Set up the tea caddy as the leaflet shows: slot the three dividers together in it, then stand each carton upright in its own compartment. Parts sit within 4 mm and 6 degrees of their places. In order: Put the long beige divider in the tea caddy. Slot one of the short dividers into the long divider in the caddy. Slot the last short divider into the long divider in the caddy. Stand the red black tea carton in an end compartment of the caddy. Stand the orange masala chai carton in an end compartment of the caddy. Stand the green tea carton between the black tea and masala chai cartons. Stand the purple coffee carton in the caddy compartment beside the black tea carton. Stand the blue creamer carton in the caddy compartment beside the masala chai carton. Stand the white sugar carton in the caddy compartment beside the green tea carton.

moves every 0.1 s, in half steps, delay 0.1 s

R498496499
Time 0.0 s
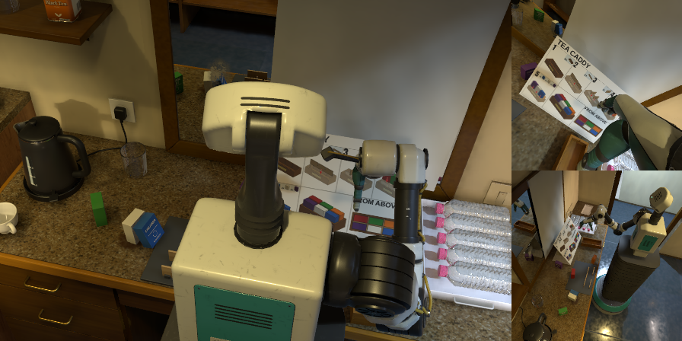C543 R568732487500600500520500598096t515488623i521606624m504606625r487607622l472604602e578735405

hold
Ri501500500r500489501l500498501
Ri502500500m501500500r500458494l502476507
Rm502500500r502436467l506446496
Rm502500500r503447447l507438468
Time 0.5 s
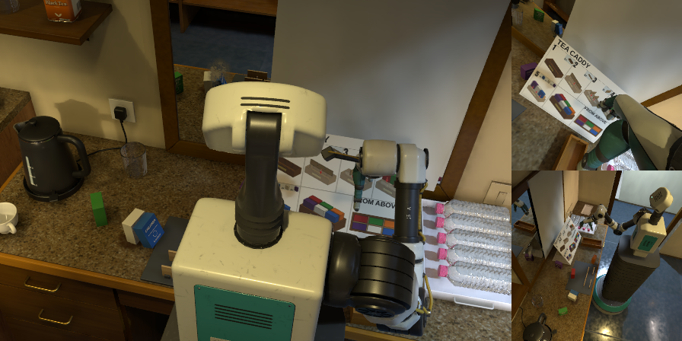C543 R568732487500600500520500598096t515488623i523605624m505606625r488565615l474579609e578735405

Ri501500500r502475452l504460454
hold
Rl501500485
Rr500500498l501500497
Rl501500498 B500502501
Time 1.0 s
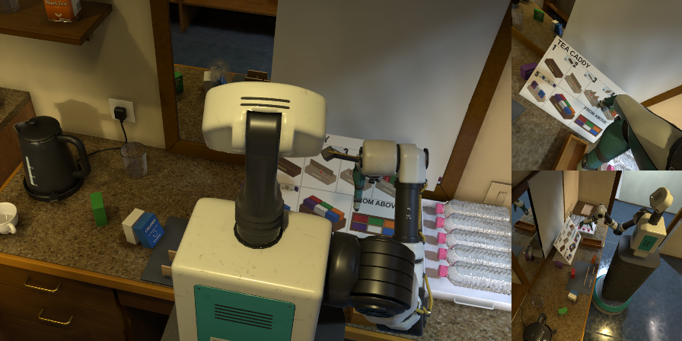C543 R568732487500600500520500598096t515488623i524605624m506606625r490540567l479539563e578735405

R497498498 B499509504
Rr500500499l500500498 B499518509
Rl500500498 B498527514
B497535518
B496542521
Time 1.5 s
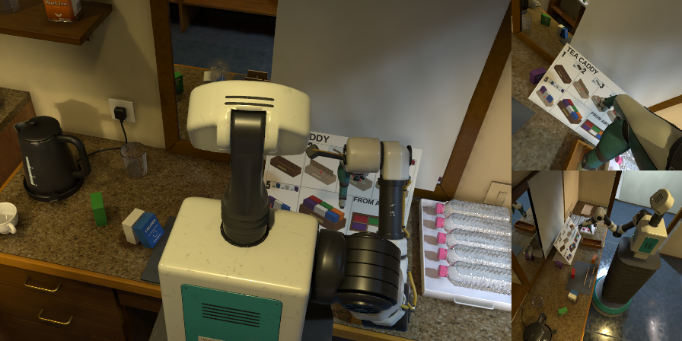C543 R553733490499600500516500599096t515488623i524605624m506606625r490540566l478539560e565736409

B496549525
B495555528
B494560530
B494562531
R497496498 B494565533
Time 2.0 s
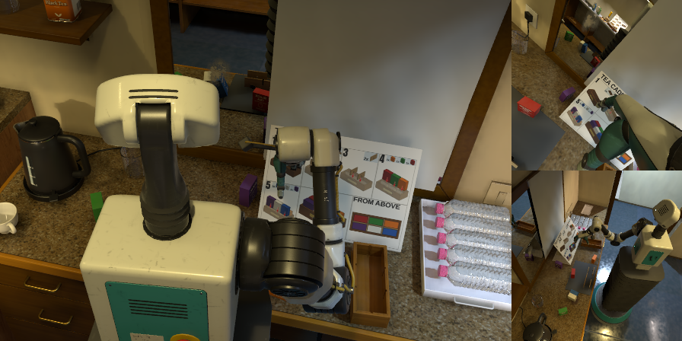C543 R512732497500600500506500600096t515488623i524605624m506606625r490540566l478539560e533736418

B493566533
B493565533
B494564532
B495560531
B495556529
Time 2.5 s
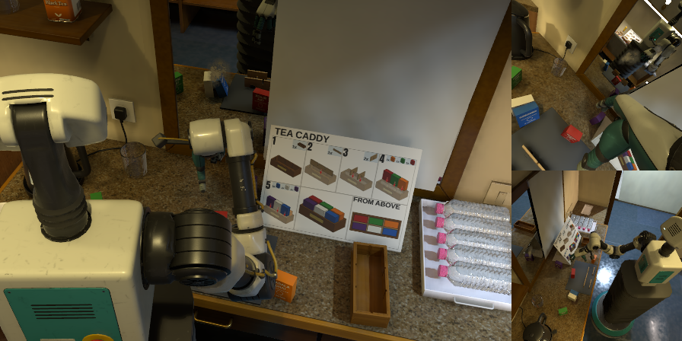C543 R464732500500600500494500600096t515488623i524605624m506606625r490540566l478539560e496735423

B495550526
B496544522
B497536518
B497528514
B498520510
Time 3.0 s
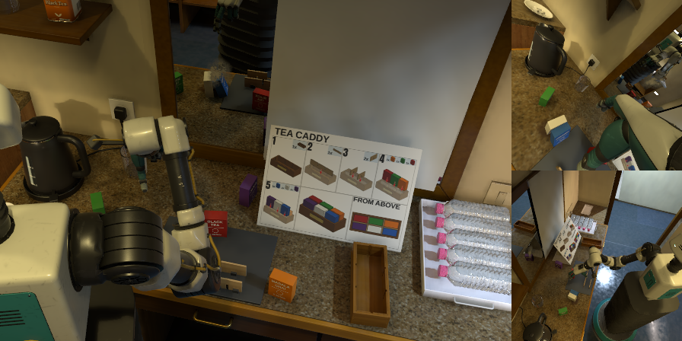C543 R433732499500600500487500599096t515488623i524605624m506606625r490540566l478539560e471735425

B499511506
hold
hold
hold
hold
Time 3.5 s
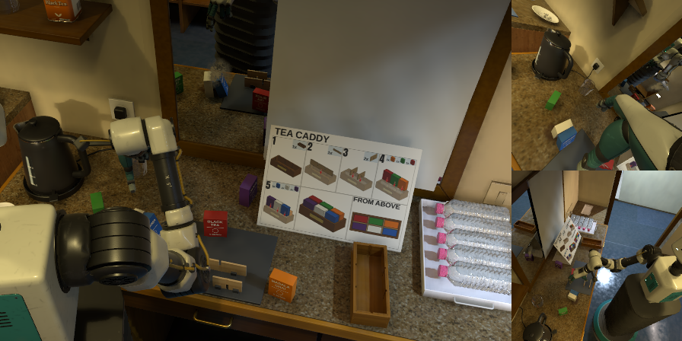C543 R430733498500600500486500599096t515488623i524605624m506606625r490540566l478539560e467735425

hold
hold
hold
hold
hold
